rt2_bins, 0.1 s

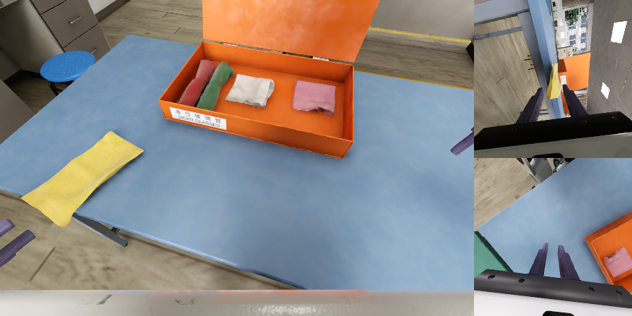R 336 -356 197, 0 0 -100, 84 55 0, 26. L 280 460 -2, 82 -56 -8, 6 -5 100, 51. Base. Head 0 55. Camera 142 0 462, 57 0 -82, 0 -100 0

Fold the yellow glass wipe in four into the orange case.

0 128 128 128 128 128 128 204 128 128 126 126 126 128 154 128 128 128 128 128
